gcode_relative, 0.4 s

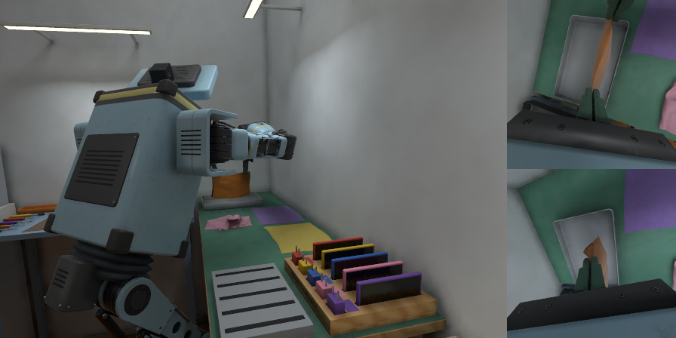R 597 -12 976, 21 21 -96, -68 -68 -29, 2. L 501 92 978, 42 -3 -91, -67 -68 -29, 2. Base. Camera -575 -752 1176, 85 50 -13, 50 -86 -3

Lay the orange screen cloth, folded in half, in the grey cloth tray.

T1 G91 G1 X36.3 Y28.0 Z-6.8 A4.6 B-4.6 C-1.7 S1.8
T2 G91 G1 X37.6 Y31.3 Z-7.4 A4.8 B-4.5 C-2.0 S0.0
